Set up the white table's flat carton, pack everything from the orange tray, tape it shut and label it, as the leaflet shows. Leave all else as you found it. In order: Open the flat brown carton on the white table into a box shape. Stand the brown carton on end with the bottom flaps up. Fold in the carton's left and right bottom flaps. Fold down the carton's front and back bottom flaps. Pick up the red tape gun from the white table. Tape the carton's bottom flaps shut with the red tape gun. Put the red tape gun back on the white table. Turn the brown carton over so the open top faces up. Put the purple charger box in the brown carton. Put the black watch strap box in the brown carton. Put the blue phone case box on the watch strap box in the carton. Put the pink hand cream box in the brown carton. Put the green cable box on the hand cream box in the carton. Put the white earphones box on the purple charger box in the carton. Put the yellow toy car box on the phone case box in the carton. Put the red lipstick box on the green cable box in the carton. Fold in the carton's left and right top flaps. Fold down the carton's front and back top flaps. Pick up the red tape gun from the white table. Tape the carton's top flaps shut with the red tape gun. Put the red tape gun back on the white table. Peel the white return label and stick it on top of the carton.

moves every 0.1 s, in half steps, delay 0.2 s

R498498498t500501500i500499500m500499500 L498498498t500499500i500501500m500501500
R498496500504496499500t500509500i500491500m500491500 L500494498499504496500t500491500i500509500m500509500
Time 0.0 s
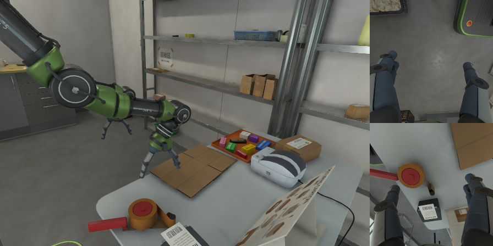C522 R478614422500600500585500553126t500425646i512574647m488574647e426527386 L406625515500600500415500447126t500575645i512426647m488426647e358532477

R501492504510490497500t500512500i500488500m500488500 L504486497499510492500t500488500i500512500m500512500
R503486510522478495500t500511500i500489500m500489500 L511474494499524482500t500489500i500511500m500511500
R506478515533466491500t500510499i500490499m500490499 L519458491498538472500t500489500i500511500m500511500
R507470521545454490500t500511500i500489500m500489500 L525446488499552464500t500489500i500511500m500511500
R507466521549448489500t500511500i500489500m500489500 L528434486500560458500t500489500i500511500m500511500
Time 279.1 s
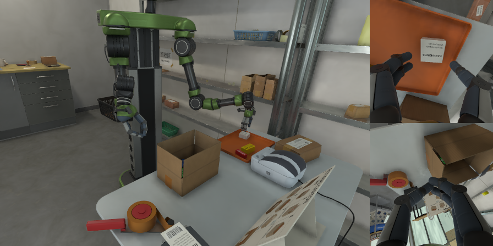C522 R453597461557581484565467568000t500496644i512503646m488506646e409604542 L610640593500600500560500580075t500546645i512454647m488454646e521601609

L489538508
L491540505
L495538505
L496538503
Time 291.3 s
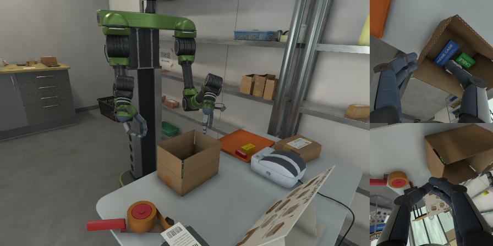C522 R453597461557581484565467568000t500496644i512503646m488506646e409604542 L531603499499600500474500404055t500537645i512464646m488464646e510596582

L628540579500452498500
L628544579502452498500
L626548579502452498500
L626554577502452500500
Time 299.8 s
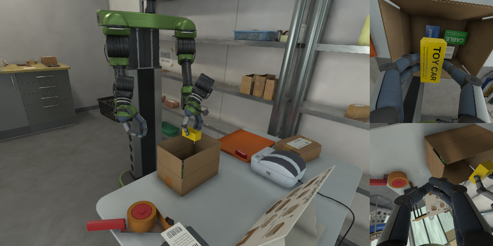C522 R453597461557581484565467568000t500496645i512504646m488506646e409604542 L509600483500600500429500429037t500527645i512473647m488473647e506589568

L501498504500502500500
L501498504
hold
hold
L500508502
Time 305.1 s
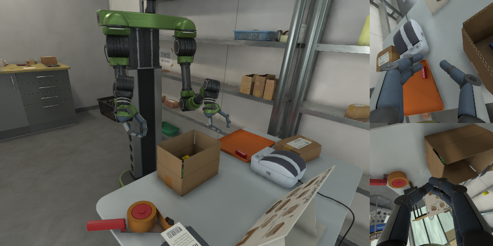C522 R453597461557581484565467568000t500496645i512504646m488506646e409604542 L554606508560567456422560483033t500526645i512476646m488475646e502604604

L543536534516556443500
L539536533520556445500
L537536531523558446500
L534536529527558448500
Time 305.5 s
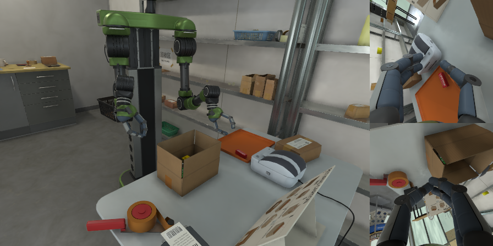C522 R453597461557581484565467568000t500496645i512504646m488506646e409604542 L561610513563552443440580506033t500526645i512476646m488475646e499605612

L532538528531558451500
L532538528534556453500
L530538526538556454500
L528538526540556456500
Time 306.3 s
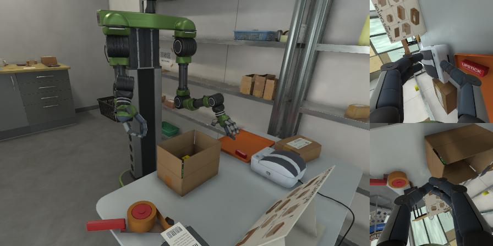C522 R453597461557581484565467568000t500496645i512504646m488506646e409604542 L572623521543548423510582556033t500526645i512476646m488475646e495605619

L527534522552552468500
L527534520554552470500
L529532520557552474500
L529532520559552475500
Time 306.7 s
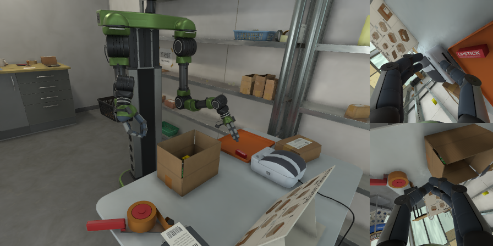C522 R453597461557581484565467568000t500496645i512504646m488506646e409604542 L576628524532559426538564567033t500526645i512476646m488475646e497605617

L531530522560550479500
L531530522562548481500
L531528520562548483500
L529528518560546483500
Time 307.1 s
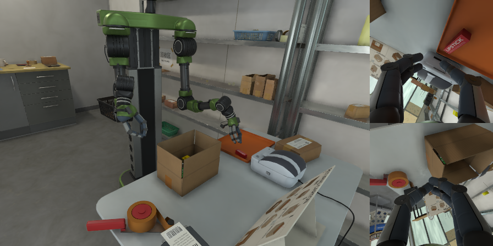C522 R453597461557581484565467568000t500496645i512504646m488506646e409604542 L581635528521579442567531567033t500526645i512476646m488475646e502605611

L525522517551538487500
L518516514539528488500
L511508509523516493500
L505504505512508496500
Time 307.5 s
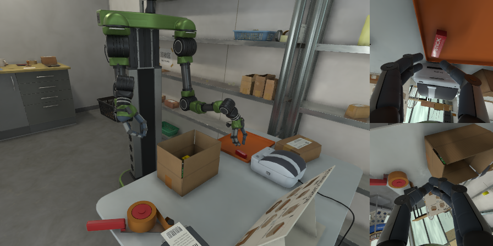C522 R453597461557581484565467568000t500496645i512504646m488506646e409604542 L585640531517592465584506555033t500526645i512476646m488475646e507603605

hold
hold
hold
hold
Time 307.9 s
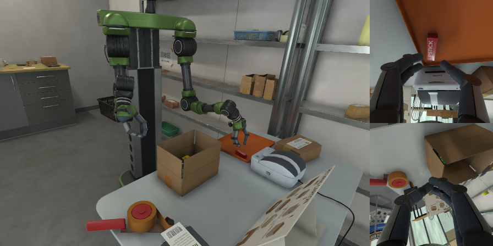C522 R453597461557581484565467568000t500496645i512504646m488506646e409604542 L586640532517594471586500550033t500526645i512476646m488475646e507603605

hold
L498498500
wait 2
L496508501
L496520503
L492542503500498500500
L493558505
L492562503500496500500
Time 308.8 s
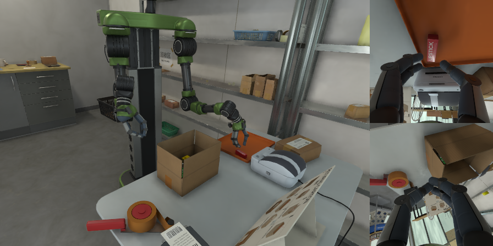C522 R453597461557581484565467568000t500496645i512504646m488506646e409604542 L586643532517594471586500551033t500526645i512476646m488475646e507603605

L494556503
L496540503
L498528502
hold
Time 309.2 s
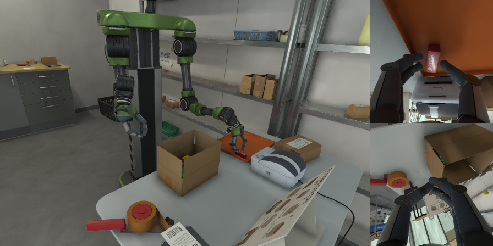C522 R453597461557581484565467568000t500496645i512504646m488506646e409604542 L585652532518594471585500552033t500526645i512476646m488475646e506604606

hold
hold
Lt500497500i500504500m500504500
Lt500489500i500511500m500512500
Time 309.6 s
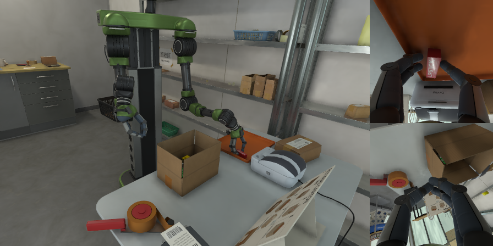C522 R453597461557581484565467568000t500496645i512504646m488506646e409604542 L585654532518594471585500552033t500526645i512476646m488475646e506604606

Li500511500
Lt500489500i500510500m500511500
Lt500499499i500501499m500500499
Lt500496497i500503497m500502497
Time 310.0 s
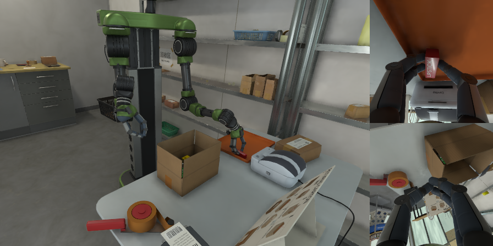C522 R453597461557581484565467568000t500496645i512504646m488506646e409604542 L585654532518594471585500552020t500520646i512482648m488483648e506604606

Lt500493496i500505497m500504497
hold
Lt500492497i500507498m500506498
Lt500493498
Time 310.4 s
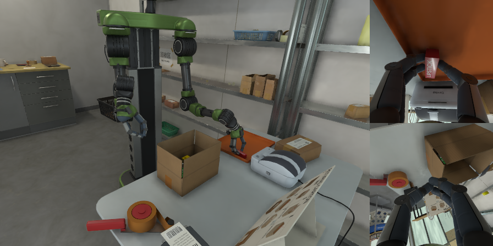C522 R453597461557581484565467568000t500496645i512504646m488506646e409604542 L585654532518594471585500552020t500519645i512482646m488482646e506604606

hold
hold
L500488500
L500472500
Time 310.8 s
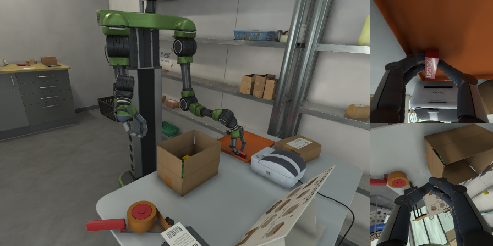C522 R453597461557581484565467568000t500496645i512504646m488506646e409604542 L585654532518594471585500552020t500519645i512482646m488482646e506604606

L498444500
L494420499500502500500
L478404489500506500500
L458396476500510500500
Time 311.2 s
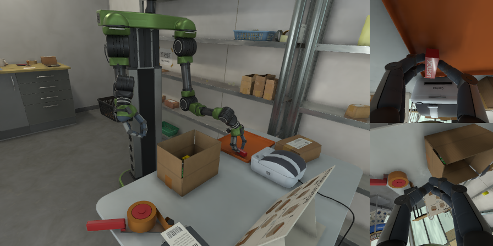C522 R453597461557581484565467568000t500496645i512504646m488506646e409604542 L585648532518594471585500552020t500519645i512482646m488482646e506604606

L432396459500516500500
L410396446500520500500
L395398440500522500500
L388400435500524502500
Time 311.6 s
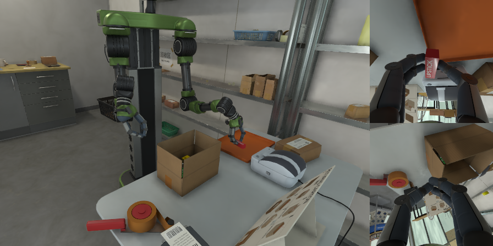C522 R453597461557581484565467568000t500496645i512504646m488506646e409604542 L576632527516594470589499546020t500519645i512482646m488482646e505603604

L388400435498524502500
L388400433498526502500
L388402433500526500500
L387406429500530500500
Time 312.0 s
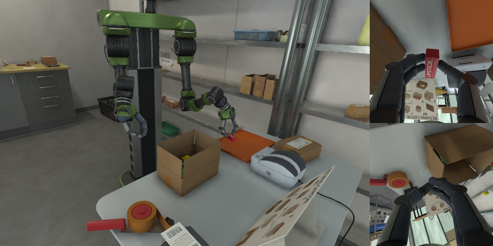C522 R453597461557581484565467568000t500496645i512504646m488506646e409604542 L559616516512594468594500534020t500519645i512482646m488482646e504602598

L386416425500534502500
L385428417500542502500
L386444409500550502500
L385460399498558500500
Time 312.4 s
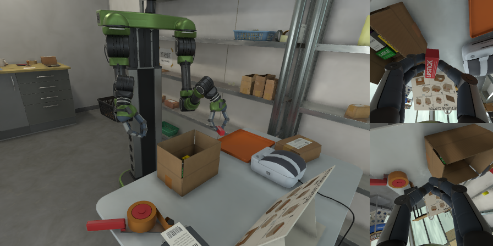C522 R453597461557581484565467568000t500496645i512504646m488506646e409604542 L543604506507594467598499520020t500519645i512482646m488482646e503600591

L388478393498566500500
L394496390498570500500
L397512385498576502500
L401522383498578502500
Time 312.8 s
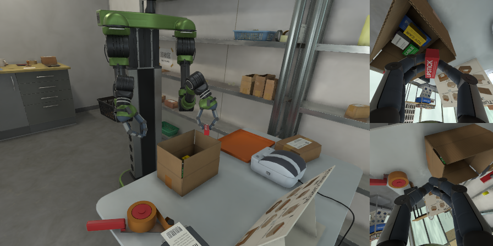C522 R453597461557581484565467568000t500496645i512504646m488506646e409604542 L525598490497594467599499489020t500519645i512482646m488482646e501597581

L403524384498580502500
L406522390498574500500
L423516410498562500500
L440510434498544500500
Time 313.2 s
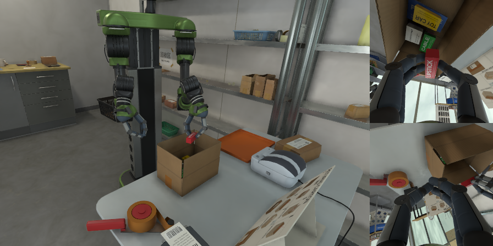C522 R453597461557581484565467568000t500496645i512504646m488506646e409604542 L507601469481594473583500445020t500519645i512482646m488482646e498591570

L466506462498526502500
hold
hold
L500498502498502500500
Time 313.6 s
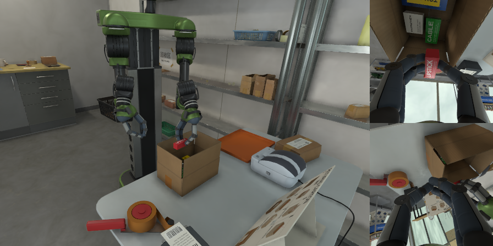C522 R452597461557581484565467568000t500496645i512504646m488506646e409604542 L499603461476594477571500430020t500519645i512482646m488482646e497588565

hold
L500498502498500500500
hold
L500500502
L503510504
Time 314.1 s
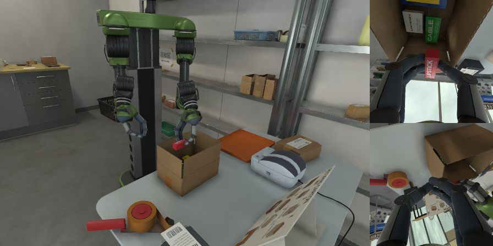C522 R452597461557581484565467568000t500496645i512504646m488506646e409604542 L499603460476594476570500429020t500519645i512482646m488482646e497588564

L503528504
L501558504
L500586502
L501610504
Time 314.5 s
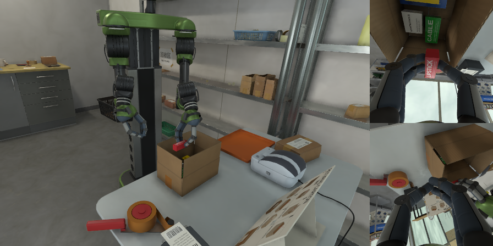C522 R452597461557581484565467568000t500496645i512504646m488506646e409604542 L499606460476594476570500429020t500519645i512482646m488482646e497589566

L501620504
L501624504
L501618504
L501596504
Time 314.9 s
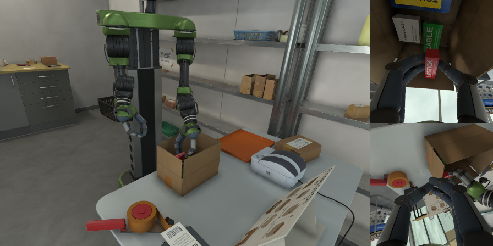C522 R452597461557581484565467568000t500496645i512504646m488506646e409604542 L499622460475594476570500429020t500519645i512482646m488482646e497591569

L501568504
L500542502
L500526502
hold
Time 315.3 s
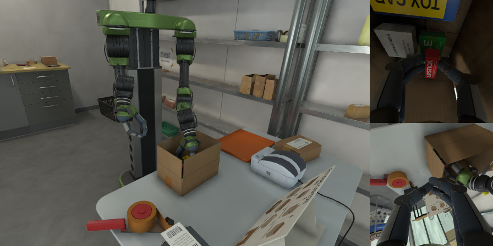C522 R452597461557581484565467568000t500496645i512504646m488506646e409604542 L499638461476594476570500429020t500519645i512482646m488482646e497593573

Lt500494498i500506498m500504499
Lt500498500i500502500m500501500
Lt500501500i500499500m500499500
Lt500502500i500498500m500498500
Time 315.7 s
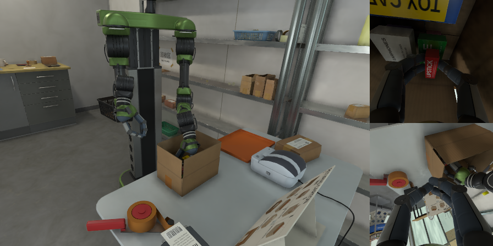C522 R452597461557581484565467568000t500496645i512504646m488506646e409604542 L499639460476594476570500429020t500519645i512482646m488482646e497593573

Lt500503500i500497500m500497500
Lt500504500i500496500m500496500
Lt500503500i500496500
Lt500502500m500497500
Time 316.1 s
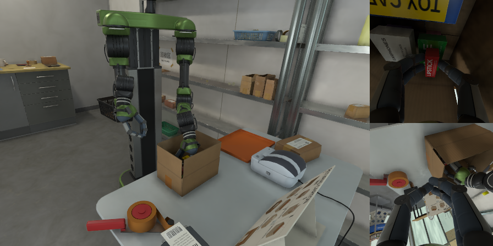C522 R452597461557581484565467568000t500496645i512504646m488506646e409604542 L499639460476594476570500429027t500523645i512479647m488479646e497593573

Lt500502500i500498500
hold
Lm500499500
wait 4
L501498504
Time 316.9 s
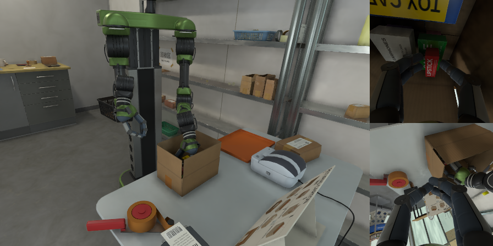C522 R452597461557581484565467568000t500496645i512504646m488506646e409604542 L499639461476594476570500429033t500526645i512476647m488476646e497593573

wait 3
R498500502504512487500t500501500i500499500 L500484502
R498500502510522472500t500482506i500517505m500517505 L500462502
R497502505516534457500t500451506i500549505m500544506 L500424502
R497502505521542449500t500433500i500565500m500563500 L500390502
R497502505524546444500t500441492i500561492m500558493 L500364502
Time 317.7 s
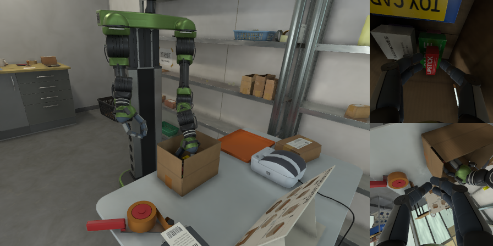C522 R453597461562576482567460563008t500487648i512511649m488514649e409604543 L499637461476594476570500429033t500526645i512476647m488476646e497593573

R497502505526548442500t500463490i500538490m500538490 L501352504t500497500i500504500m500504500
R499500504526548444500t500483493 L506362515499490504500t500496500i500505500m500505500
R499502504529548445500t500494497i500507496 L514384530498478512500t500496500i500505500
R499500506531548447500 L526420555493462521500t500496500i500505500m500505500
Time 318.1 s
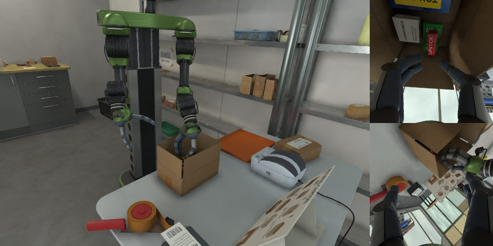C522 R452597461578555472562430536126t500419643i512578644m488578644e405605551 L499614461476594475571500430028t500524645i512478647m488478646e497591569

R499500506535548449500 L535450574490448530500t500496500i500505500m500505500
R501500506537546450500 L541474587489436534500t500496500i500505500m500505500
R501500506539546450500 L543482591487432538500t500496500i500505500m500505500
R501502504542546452500 L543484593487430538500t500496500i500505500m500505500
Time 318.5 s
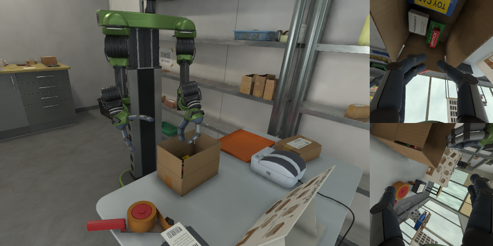C522 R452597461583538459545411507126t500418642i512581643m488580643e403605558 L504603470471589464586508449018t500519645i512484647m488484646e499594575

R501502504544546453500 L543486593487430538500t500496500i500505500m500505500
R501502504546546455500 L541486593487430538500t500496500i500505500m500505500
R501500504546544457500 L541486593487430538500t500496500i500505500m500505500
R501500506549544459500 L541486593487432538500t500496500i500505500m500505500
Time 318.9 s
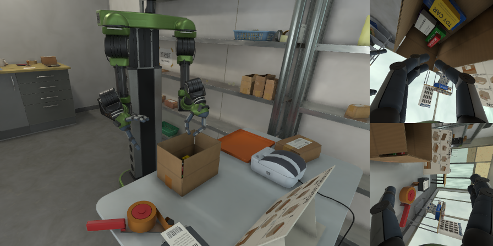C522 R453597461579528446519404477126t500418642i512581643m488580643e403605563 L511601484470579446595524483008t500514645i512489647m488489647e500600588

R501498504551542460500 L539486591487432536500t500496500i500505500m500505500
R501498504553542462500 L539486589489434536500t500496500i500504500m500504500
R501498504555540462500 L536486584489436534500t500496500
R500498502557540464500 L530488568492448527500t500496501
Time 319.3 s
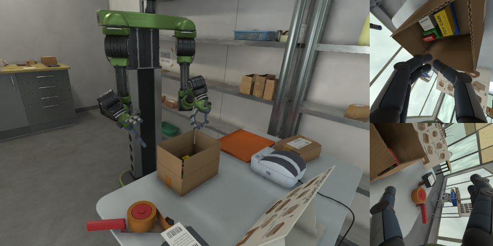C522 R453597461571527436489413451126t500418642i512581643m488580643e403605566 L517598498478569431589544515000t500509645i512495647m488494647e499603601

R500498502560538465500 L521492550493462521500t500498499i500503499m500503499
R500496502562536467500 L512494531498478512500t500495498i500505498m500505498
R500496502562534467500 Lt500494497i500506498m500506498
R500496502564532469500 L501498506500496502500t500495498i500504498m500504498
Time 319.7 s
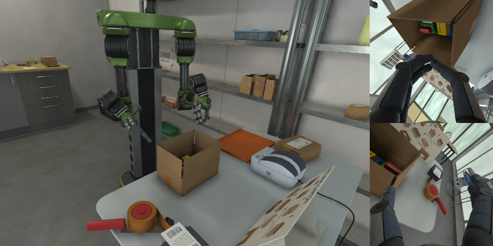C522 R453597462564534431465433434126t500418642i512581643m488580643e403605565 L521597506487564424577555533000t500507645i512496647m488496647e498604608

R500496500564532469500 Lt500499499i500501499m500501499
R500498500561530471500
R500498500553526474500
R500498502536518483500
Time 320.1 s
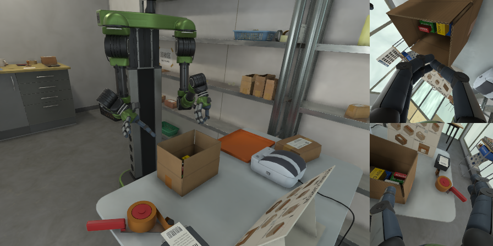C522 R453597461558549435441471425126t500418642i512581643m488580643e403605560 L522597507488563424575556535000t500506645i512497646m488497646e498605609

hold
R500498502508504497500
hold
hold
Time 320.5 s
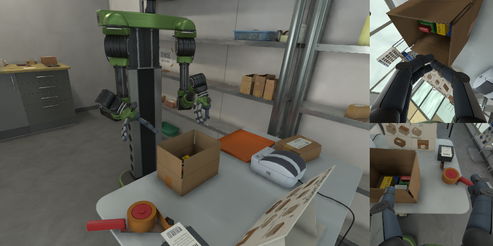C522 R453597461557555439434487426126t500418642i512581643m488580643e403605558 L522597507488564424575556535000t500506645i512497646m488497646e498605609

hold
R498498502
R498492502e500494500 L500492502e500494500
R498480502e500482500 L500480502e500482500
R500464502e500466500 L500464502e500466500
R500448502e500452498 L498450502e500452498
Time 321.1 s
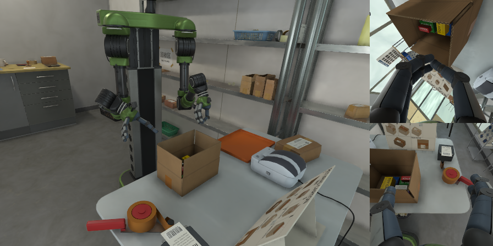C522 R453596461557555439433488426126t500418642i512581643m488580643e403604558 L522596507488564424575556535000t500506645i512497646m488497646e498604609

R500434502e501444494 L498436502e501444494
R498430502e501442494 L498430502e503442492
R498432502e501442494 L500432502e501442494
R498438502e500442498 L500436502e501442496
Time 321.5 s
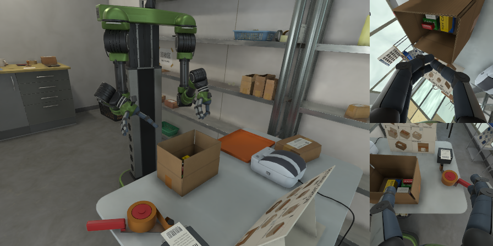C522 R453589461557555439433487426126t500418642i512581643m488580643e403599558 L522588507488563424575556535000t500506645i512497646m488497646e498598609

R500440502e500442500 L500440502e500442500
R500440502e500442500 L500440502e500442500
R501440504e500442500 L500442502e500442500
R500442502e500442500 L498442502e500442500
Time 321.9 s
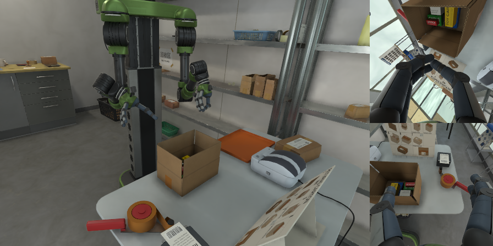C522 R453578461557555439433487426126t500418642i512581643m488580643e403587557 L522577507488564424575556535000t500506645i512497646m488497646e498587608

R500444502e500442500 L498444502e500442502
R500444502e500442500 L498442502e500442502
R498440502e500442500 L500440502e500442500
R498440502e500442500 L500442502e500442500
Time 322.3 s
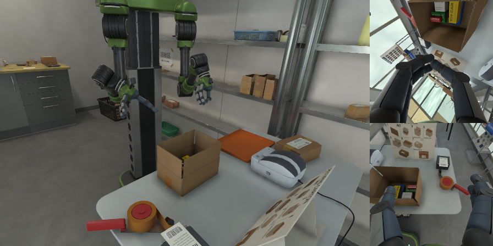C522 R453569461557555439433488426126t500418642i512581643m488580643e403578557 L522568507488564424575556535000t500506645i512497646m488497646e498578608

R498442502e500442500 L500442502e500442502
R500450502e501442504 L500450502e497442508
R500462502e499450506 L500462502e497452510
hold
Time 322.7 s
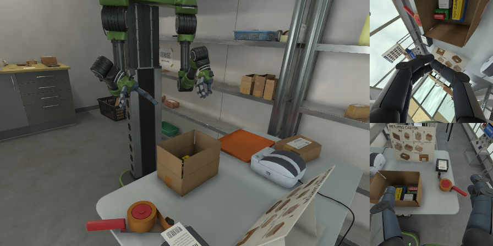C522 R453560461557555439433487426126t500418642i512581643m488580643e403569558 L522559507488563424575556535000t500506645i512497646m488497646e498568608

L499490504
hold
hold
hold
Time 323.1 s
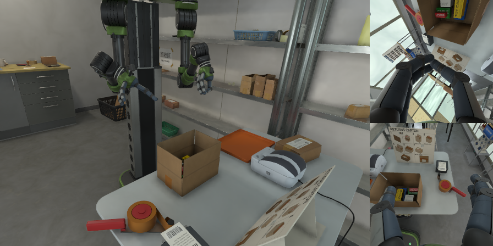C522 R453557461557555439433488426126t500418642i512581643m488580643e403565558 L522557507488564424575556535000t500506645i512497646m488497646e498565609

hold
R507506505507500503500 L506510501504500499500
R515516508513500506500 L514528498508500501500
R536540509526500514500 L530562496519500503500
R552560511539500521500 L541592492527500506500
R568578513552500527500 L553616490534500509500
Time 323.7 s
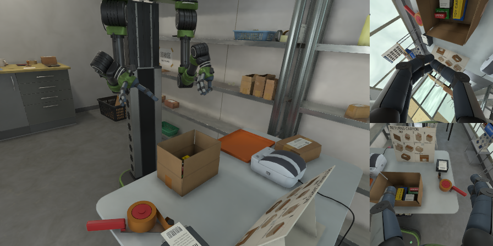C522 R453558462557557440434489426126t500418642i512581643m488580643e403565558 L522558507488565425575556536000t500506645i512497646m488497646e498565609

R577590513559500530500 L559630490538500511500
R581596515563500531500 L561636489540500511500
R583598517563500533500 L561636489542500508500
R583598517563498533500 L559634492542500508500
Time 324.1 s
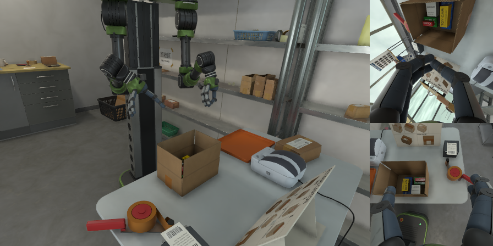C522 R464572464547579460434501425126t500418642i512581642m488581643e407564546 L531578505484577438572552546000t500506645i512497646m488497646e501564603

R583596517563498533500 L555624492539500507500
R579594515561500532500 L546600494531500506500
R575586514557500528500 L534572495523498505500
R558568512546500522500 L518540499
